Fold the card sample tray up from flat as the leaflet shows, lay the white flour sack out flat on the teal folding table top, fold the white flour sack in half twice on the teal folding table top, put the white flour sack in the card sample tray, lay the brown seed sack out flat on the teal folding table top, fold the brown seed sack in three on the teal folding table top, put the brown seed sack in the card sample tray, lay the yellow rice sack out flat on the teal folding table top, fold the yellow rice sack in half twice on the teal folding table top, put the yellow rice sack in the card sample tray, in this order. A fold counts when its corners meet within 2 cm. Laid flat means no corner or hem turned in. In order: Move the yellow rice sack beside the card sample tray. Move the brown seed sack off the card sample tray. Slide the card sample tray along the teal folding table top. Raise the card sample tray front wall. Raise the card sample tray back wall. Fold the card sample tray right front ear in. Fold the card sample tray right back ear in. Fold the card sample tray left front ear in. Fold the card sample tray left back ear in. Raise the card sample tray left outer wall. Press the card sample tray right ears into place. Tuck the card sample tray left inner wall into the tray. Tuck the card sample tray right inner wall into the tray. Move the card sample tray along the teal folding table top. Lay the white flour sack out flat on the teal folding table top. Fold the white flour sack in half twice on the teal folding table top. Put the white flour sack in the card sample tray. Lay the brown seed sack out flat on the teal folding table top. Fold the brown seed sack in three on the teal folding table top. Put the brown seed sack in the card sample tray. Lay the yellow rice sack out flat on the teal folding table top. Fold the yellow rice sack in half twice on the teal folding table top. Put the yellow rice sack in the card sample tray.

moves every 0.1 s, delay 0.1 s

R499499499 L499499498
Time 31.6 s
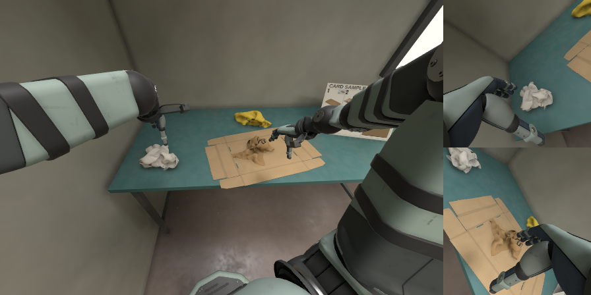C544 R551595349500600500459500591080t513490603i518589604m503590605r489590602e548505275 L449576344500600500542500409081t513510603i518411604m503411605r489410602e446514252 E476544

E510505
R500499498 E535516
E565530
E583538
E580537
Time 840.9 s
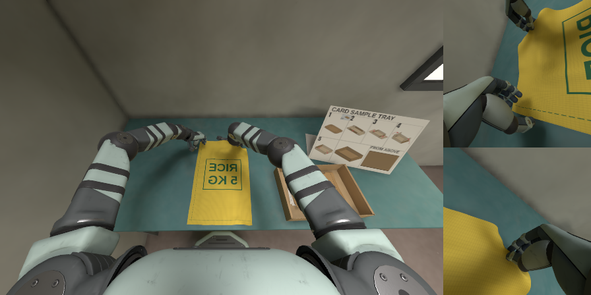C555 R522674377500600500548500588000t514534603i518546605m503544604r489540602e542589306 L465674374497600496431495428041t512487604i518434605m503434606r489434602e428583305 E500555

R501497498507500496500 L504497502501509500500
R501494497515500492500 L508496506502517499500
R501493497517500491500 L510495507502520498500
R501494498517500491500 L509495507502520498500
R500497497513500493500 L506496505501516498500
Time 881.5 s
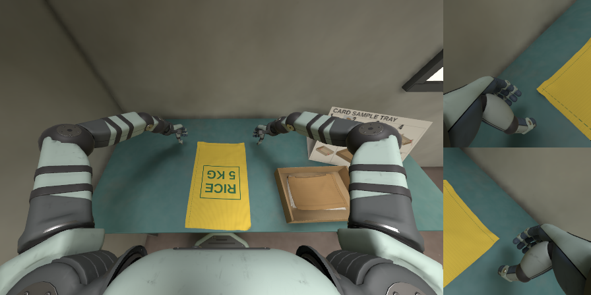C555 R546655371477596486482510598045t513510604i517569605m503568605r489568603e588567300 L444656370523596487485490402046t513490605i518431605m503432605r489432602e406568296 E500555

R511482462516482500500e542496464 L489483462516517500500
R509485469514485500500 L491485469514514500500
R505492483507492501500 L495492483507508500500
hold
R500501501
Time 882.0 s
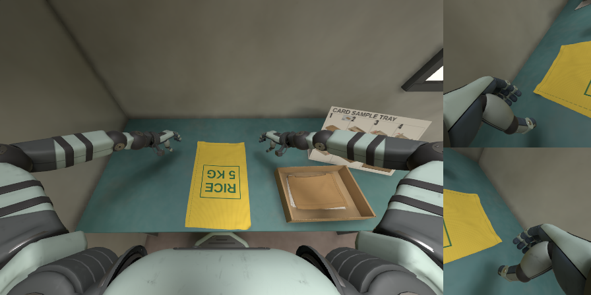C555 R551647357478598505457486589045t513510604i517569605m503568605r489568603e607564285 L439647355521598506460514410046t513490605i518431605m503432605r489432602e388564281 E500555

R500501501500500500500 L500501500
R500499498 L500499498
hold
hold
hold
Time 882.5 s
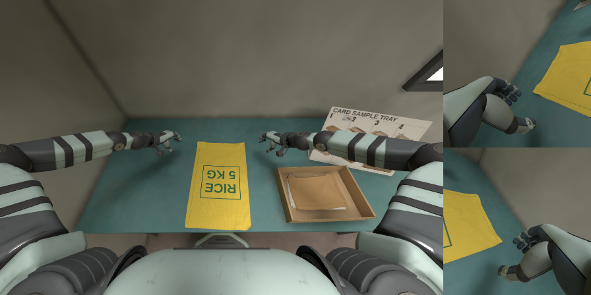C555 R551647356478597505457486589045t513510604i517569605m503568605r489568603e607564284 L439648354521598505460514410046t513490605i518431605m503432605r489432602e388564280 E500555

hold
B494500500
B481501500
B466501500
B454502499
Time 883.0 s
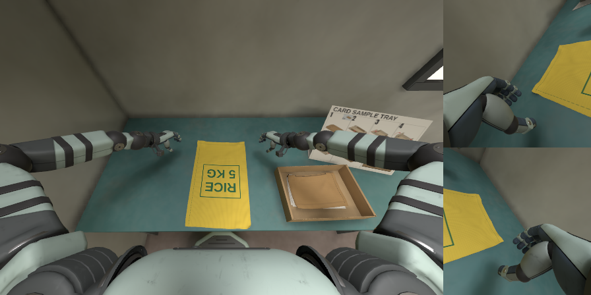C555 R551648355478598504457487589045t513510604i517569605m503568605r489568603e607564281 L439648353521598505460513409046t513490605i518431605m503432605r489432602e387564277 E500555

B446502499
B444502500
B446502500
B454502499
B467501499
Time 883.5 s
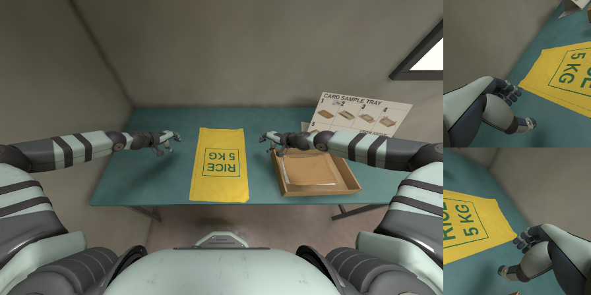C555 R551647356478597505457485589045t513510604i517569605m503568605r489568603e607564285 L439647355521598506460514410046t513490605i518431605m503432605r489432602e387564281 E500555

B481501500
hold
hold
hold
hold
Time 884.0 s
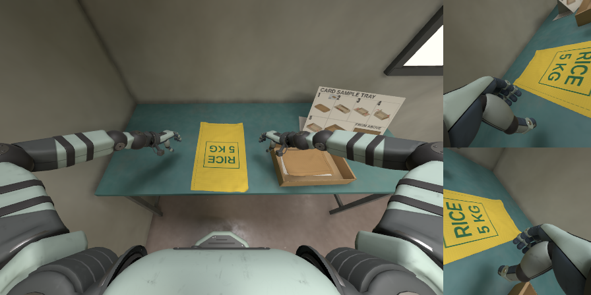C555 R551647357478597505457486589045t513510604i517569605m503568605r489568603e607564285 L440648355521598505460514410046t513490605i518431605m503432605r489432602e388564281 E500555

hold
hold
hold
hold
hold
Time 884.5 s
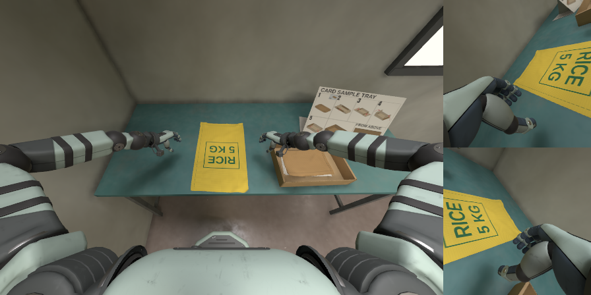C555 R551647356478597505457486589045t513510604i517569605m503568605r489568603e607564285 L439647355521598505460514410046t513490605i518431605m503432605r489432602e387564281 E500555

hold
R496508484499502497500t500497500i500503500m500503500r500504500 L508506484498499503500t500503500i500497500m500497500r500497500
R491517470497504495500t500493500i500506500m500507500r500507500 L515513469496499506500t500507500i500494500m500493500r500493500
R490521464496505494500t500493500i500506500m500507500r500507500 L518516463496499507500t500507500i500494500r500493500
R490522465496504493500i500504500 L518517465495499507500i500496500
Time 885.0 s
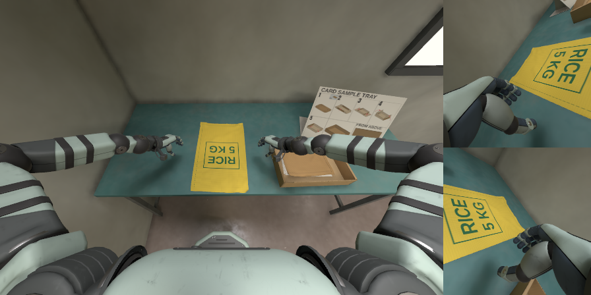C555 R549651350482598503459489591051t512508604i518571605m503571605r489571603e607564284 L443651348517599502460509409051t513492605i518429605m503429606r489429602e388563280 E500555

R489522467496504493500 L519517466495498507500
R490522467495505494500 L519517466495498507500
R490521467496505494500e491508510 L518517465495499507500
R489521466496504493500e488511513 L518517465495499507500e517507517
R489521466496504494500 L518517465495499507500
